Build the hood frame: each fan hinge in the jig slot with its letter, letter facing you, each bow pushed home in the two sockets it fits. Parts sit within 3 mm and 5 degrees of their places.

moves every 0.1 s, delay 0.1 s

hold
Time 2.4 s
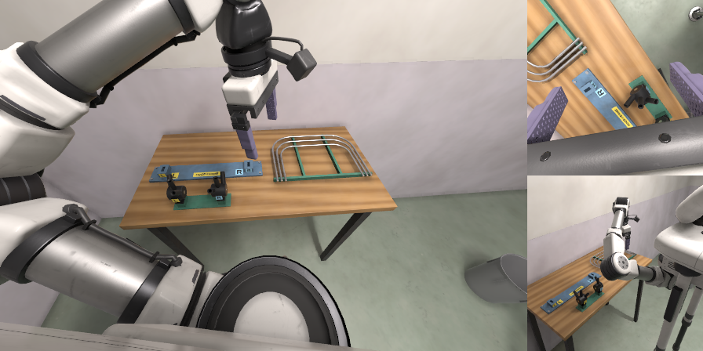C549 R499555327515599507467512406110e425535274

Re499505505
Re498511511
hold
hold
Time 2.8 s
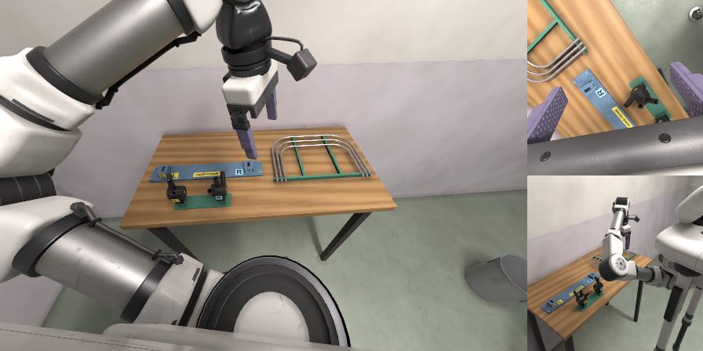C549 R499555327515599507467512406110e424537277

Re500502503
hold
hold
hold
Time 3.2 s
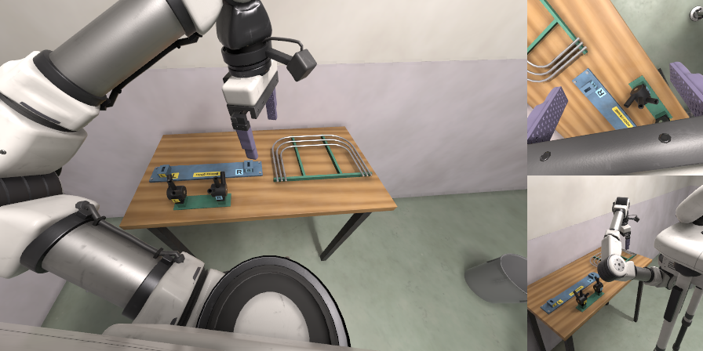C549 R499555327515599507467512406110e424539278

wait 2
B501499501
B503494503
B506486507
B510477511
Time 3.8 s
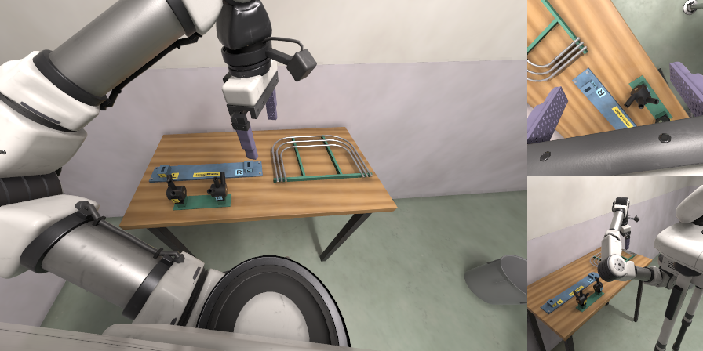C549 R499555327515599507467512406110e424539278

B513470515
B516465517
B517462519
B518461520
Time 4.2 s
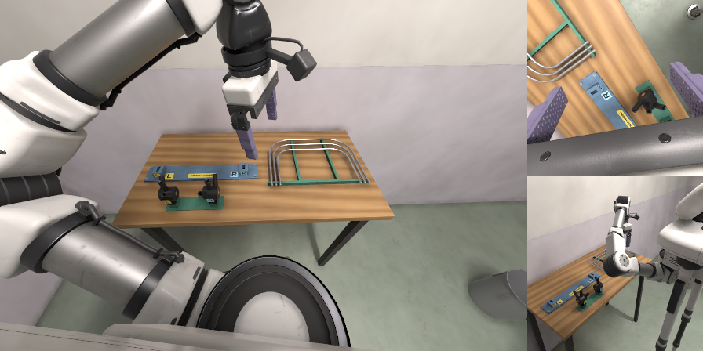C549 R499555327515599507467512406110e423539278

B518461521
B518462520
B516465518
B513470515
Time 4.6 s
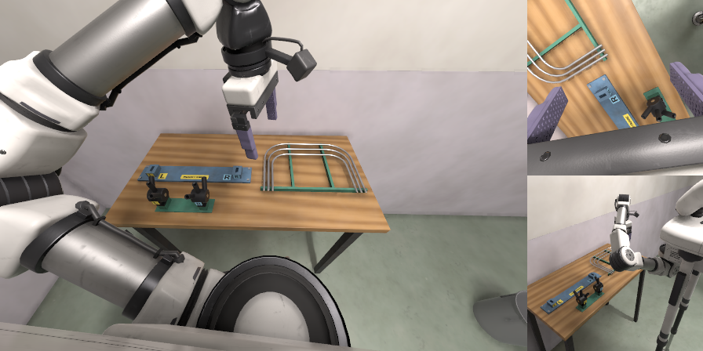C549 R499555327515599507467512406110e423539278

B510476512
B507484508
B504492504
hold
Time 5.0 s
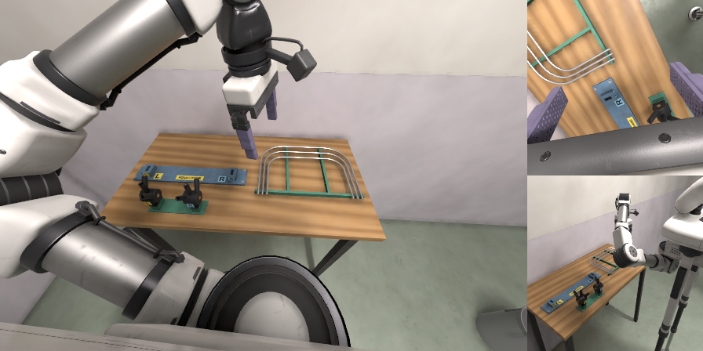C549 R499555327515599507467511406110e424539278

hold
hold
hold
R492504500500495499500
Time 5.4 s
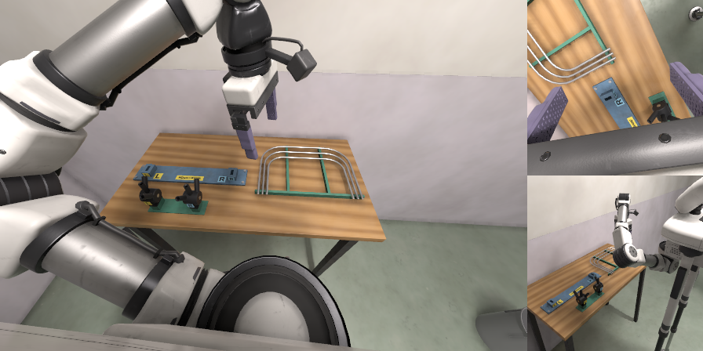C549 R499555327515599507467512406110e424539278

R483508500501490498497
R474511500501486497500
R471513501501483496495
R469514501501482496500
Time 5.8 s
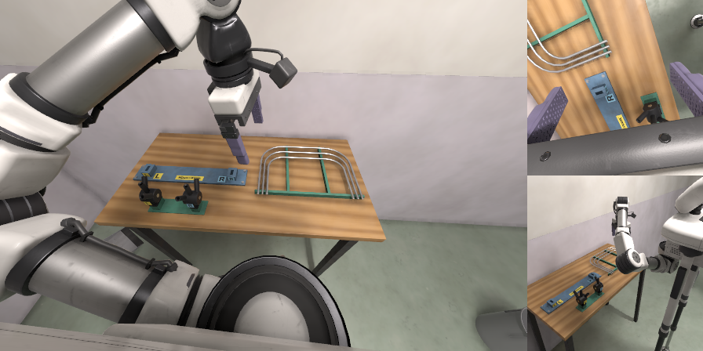C549 R491559327517598510482513403107e421542272

R468515501501482496500
R467515501501482497500
R467514501501481497497e492514467
R468514501501481496500e494513467
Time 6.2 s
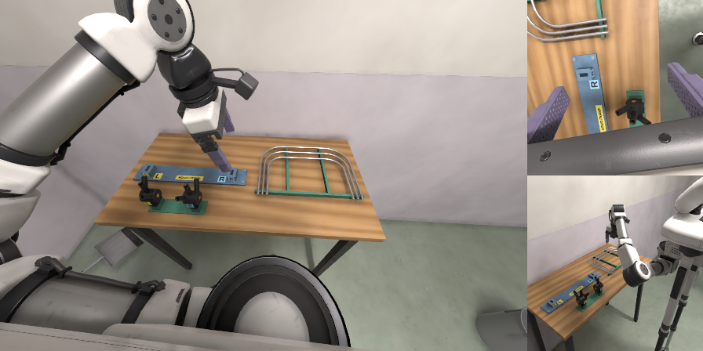C549 R478565327519597517509515402102e415550259

R468514501501482496500
R467514501501482496500
R467515501501482497496
R467514500501481497500
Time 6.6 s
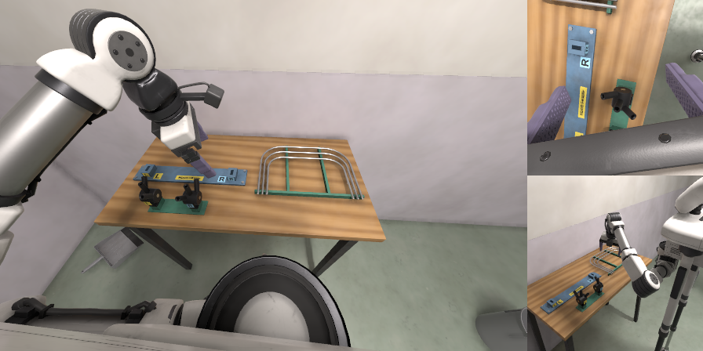C549 R464571328519595523536515408098e413556247

R467514500501481496500
R467514501501482496500
R467515501501482497496
R467514501501482497500
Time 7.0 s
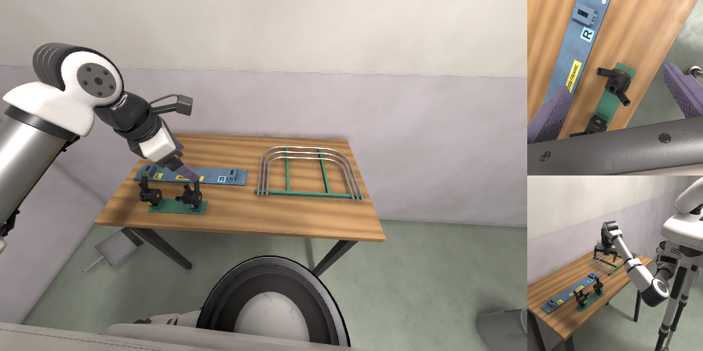C549 R451577328518594529559513421094e413562237

R467514501501481496500
R467514501501481496500
R467515500501482497497
R467514500501482497500
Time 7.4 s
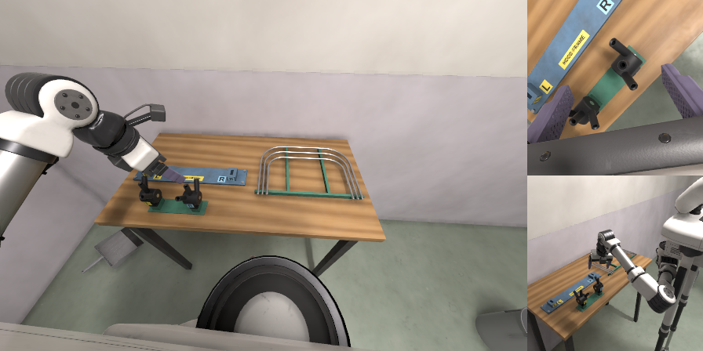C549 R437583328514593535579510440091e414567229

R467514501501482496500
R466514501501481496500e501519492
R466515501501481497496e499525497
R466515500501481497500e500528500
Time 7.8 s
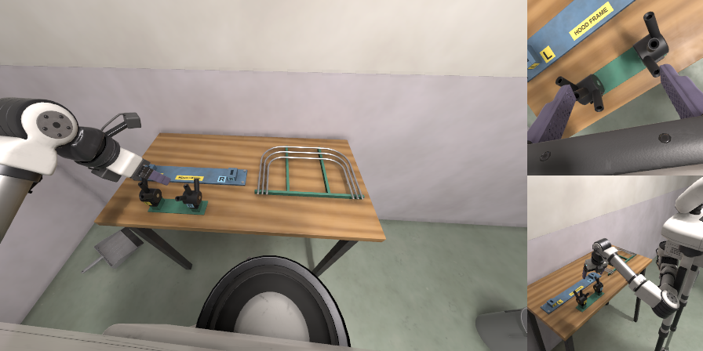C549 R423589328509592539593506463087e415572224

R467515500501482497500e501525499
R469517499501483497500e502528499
R472520497501485497500e503533503
R480523494500490498500e504538504
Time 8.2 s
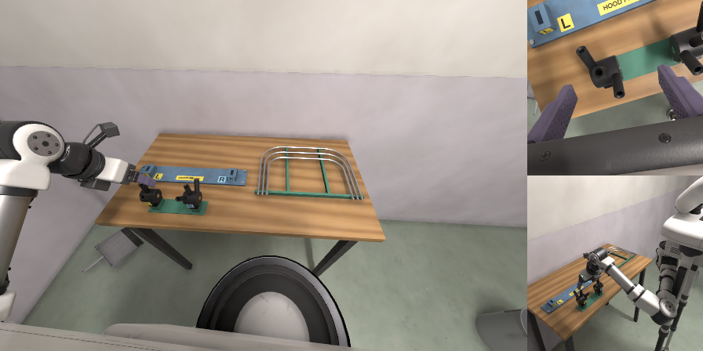C549 R410596327504591542599502487087e415584224

R489520494500494499500e506535502
R496513495e504520502
hold
hold
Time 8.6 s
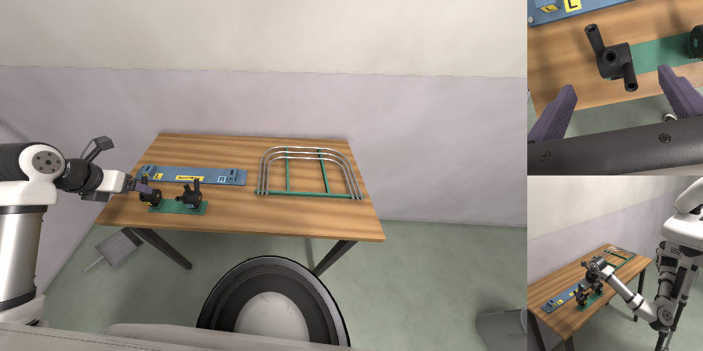C549 R405603325502590543600500495087e417597225

hold
R500510504500500500495
R500520508500500500489
R501528511
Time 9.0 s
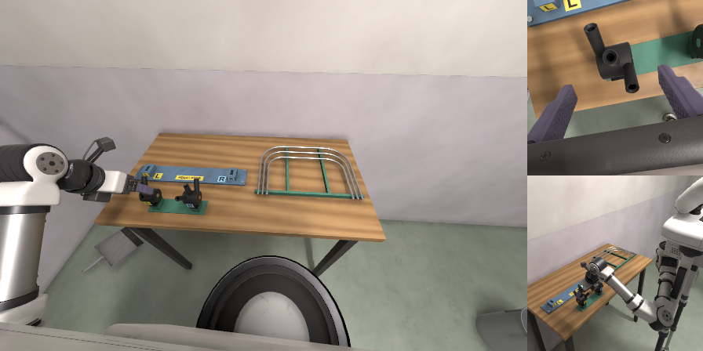C549 R405605326502591542600500495087e417598225

R501529513500500500483
R501529513
R501527513500500500496
R501524511
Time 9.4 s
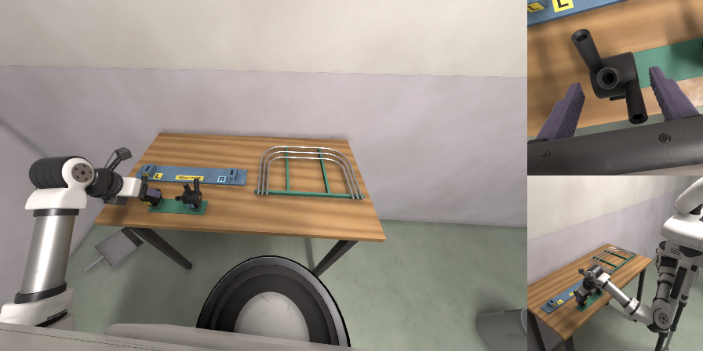C549 R405617331502591542600500495066e418604227

R501519509500500500464
R500511505
hold
R499501500
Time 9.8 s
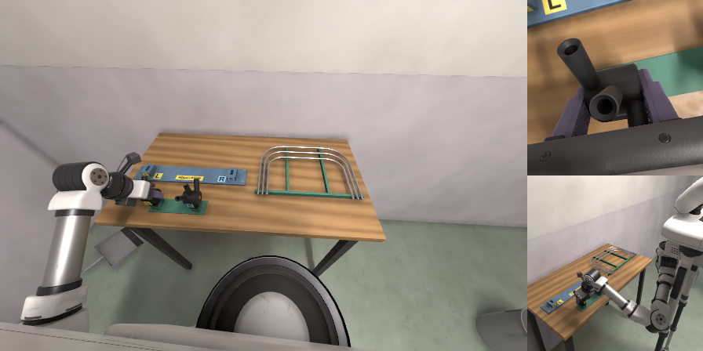C549 R406623334502591542600500495048e419607229

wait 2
R500488500
R500475500
R498465502
R496464507
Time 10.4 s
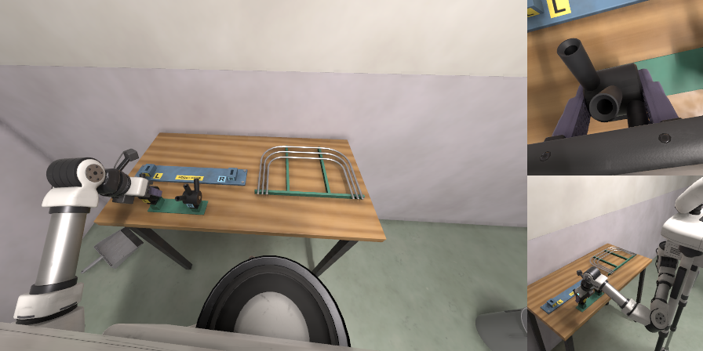C549 R406619334502591542600500495048e418604230

R489471519
R481481532
R476492540
R474497543
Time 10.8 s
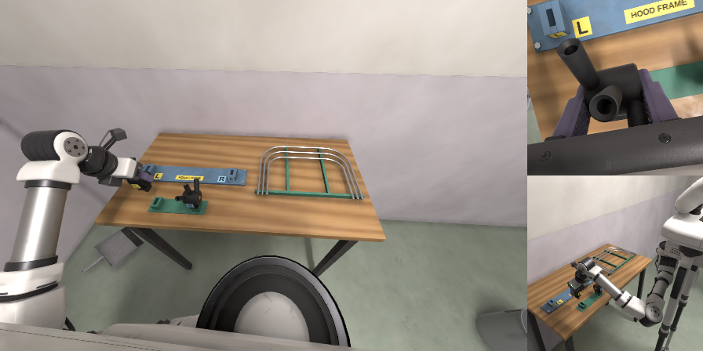C549 R401607342503591542600499495048e414595238

R474500544
R474500544
R476500540
R478501535
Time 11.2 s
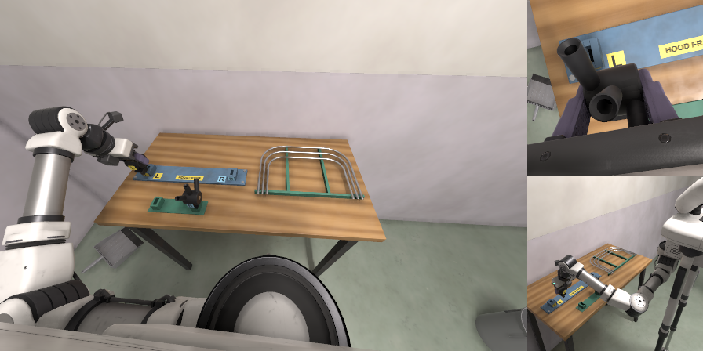C549 R390606359503591542600499495048e412588256

R483504527
R488507519
R494505510
hold
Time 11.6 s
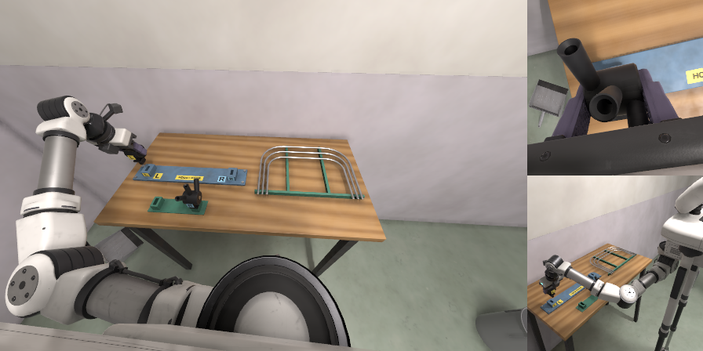C549 R383608371503591542600499495048e413584268

R499500500
hold
R500502500
R500508499500499500500
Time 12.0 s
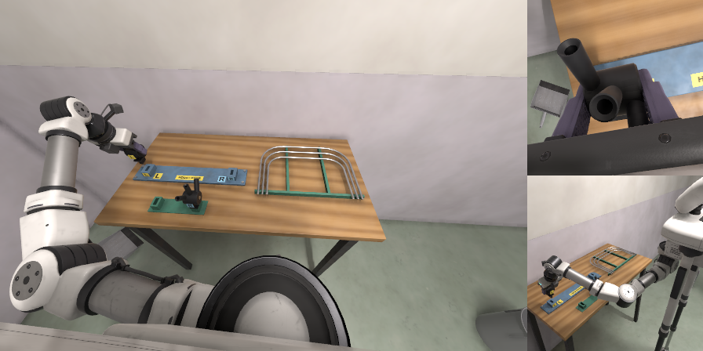C549 R382608372502591542600500495048e414584269

R499516498
R499519499
R500517500
R500513500e502511498
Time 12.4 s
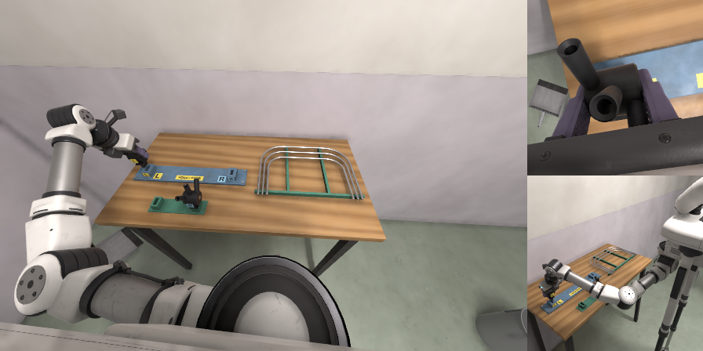C549 R382613372502591542600500496048e414587267

R500510500
R500506500
hold
hold
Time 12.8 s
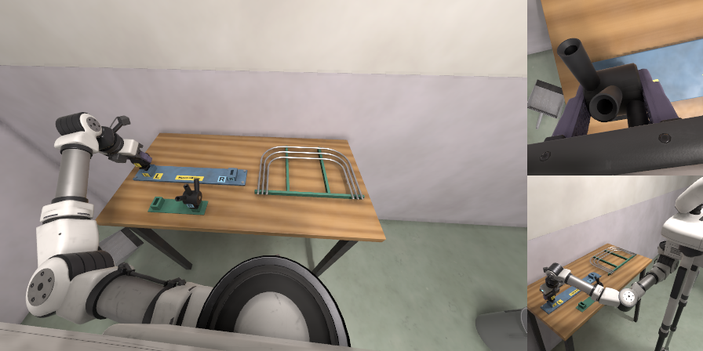C549 R382618372502591542600500496048e414591267

hold
R500499500500500501500
R500501500
R500505500
R499509500
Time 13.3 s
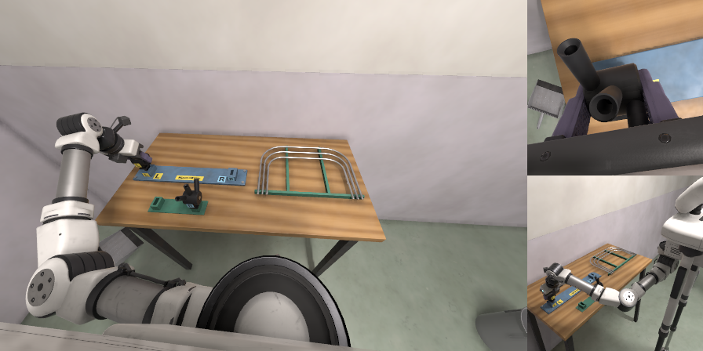C549 R382618372501591542600501496048e414591267

R499509500
R499507500
R500505500
R500503500500500500524
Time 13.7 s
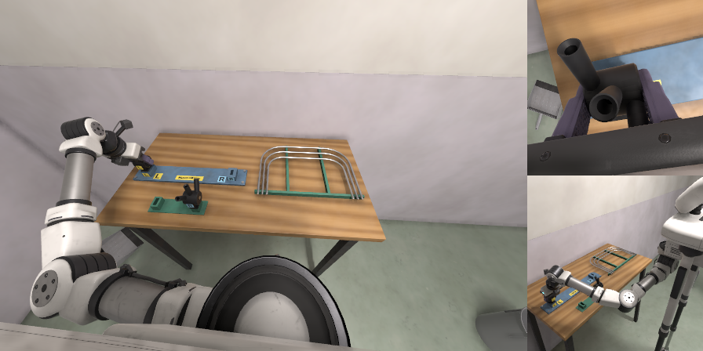C549 R382622372502591542600500495048e414592267

R499502500
hold
hold
hold
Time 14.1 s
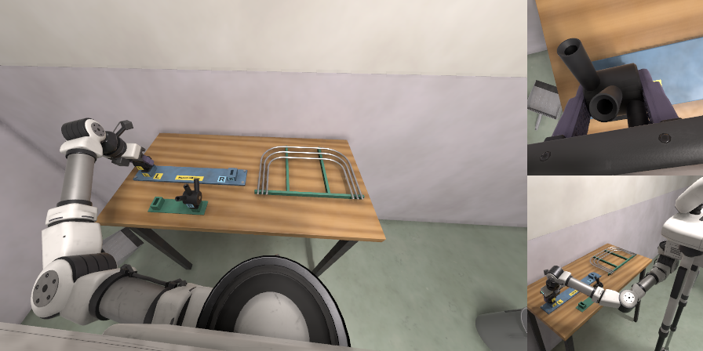C549 R382622372502591542600500495053e414593267

hold
R501500500
hold
hold
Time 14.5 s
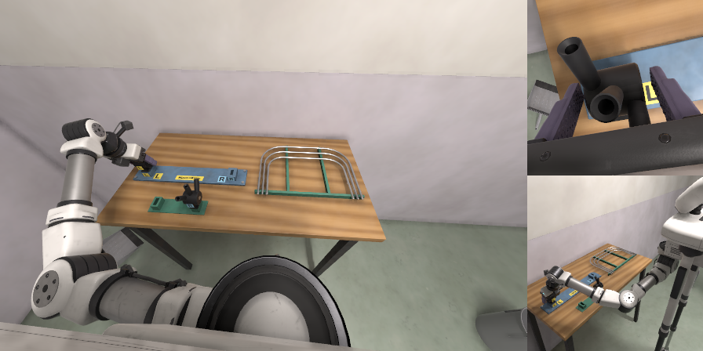C549 R382622372502591542600500495072e414593267

hold
R500488495500500500503
R499474488500500500506
R499461482
R500457479500500500503
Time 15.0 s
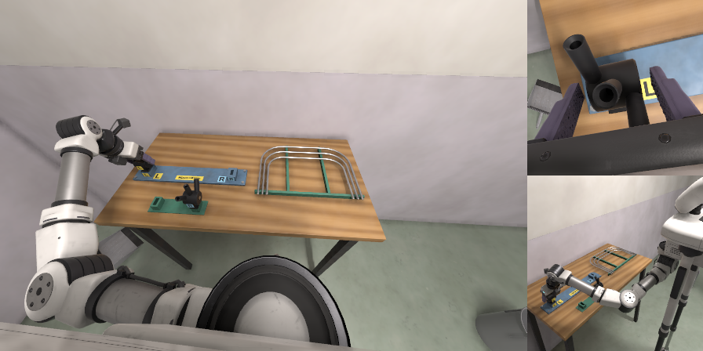C549 R382618369502591542600500495077e414591265

R506457476
R513462474
R526475473499500500500
R538489472
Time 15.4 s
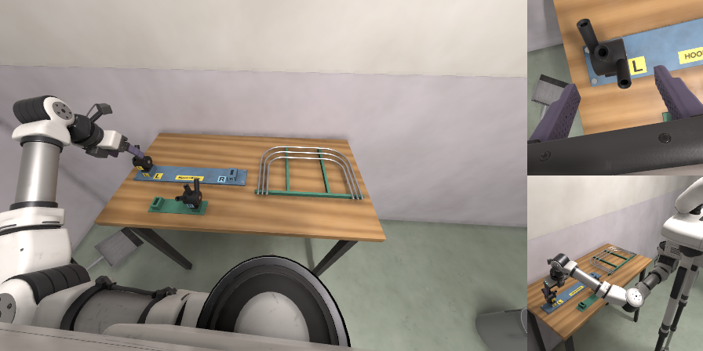C549 R385600360501591542600501496080e412584258

R545498472e501514472
R546499472498500499503e502514475
R546500473
R546500473498500499504
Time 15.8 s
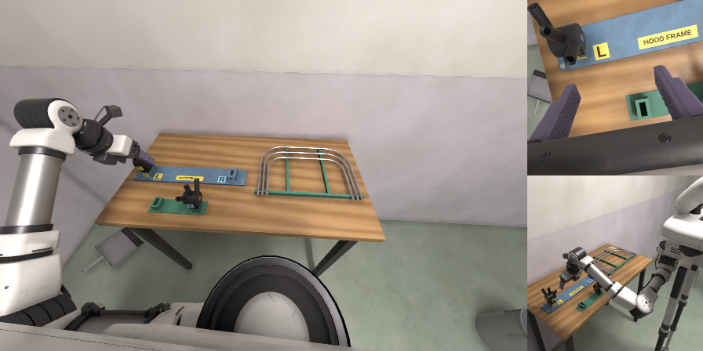C549 R402598349501591541600501496080e412588246

R546500473
R546499473498500500500e502500480
R546499473e502496481
R546500473e502495480
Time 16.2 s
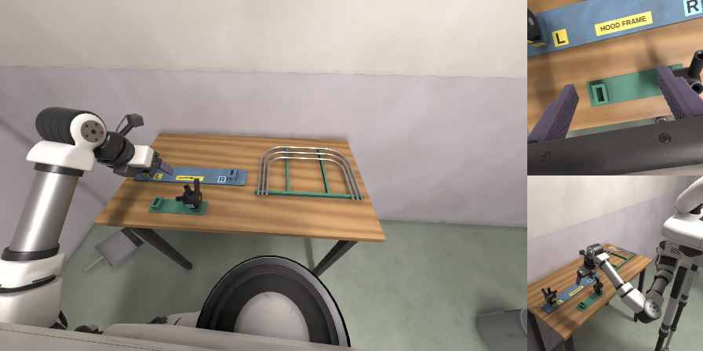C549 R421597337501592540600501496084e413590238

R541503474499501499500e503489477
R535507477e504487478
R522513482499500499500
R511518487
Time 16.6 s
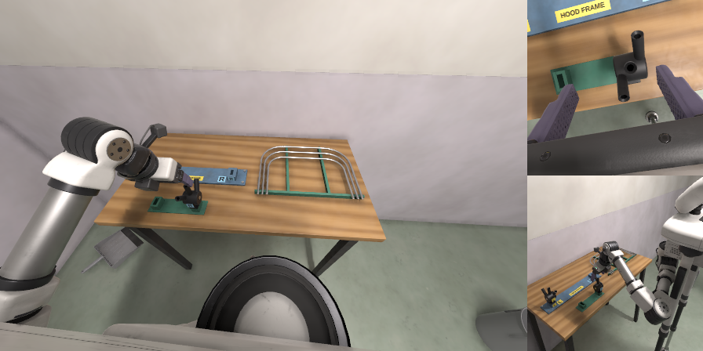C549 R437598327500592539600501496084e414586228

R503513493
hold
hold
hold
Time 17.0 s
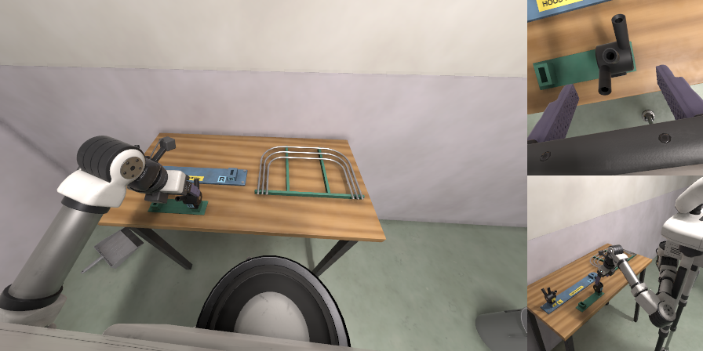C549 R440603324501592538600500496084e416589224

hold
R500510504500501500497
R500520508499501500492
R501528512
R501529513500500499486
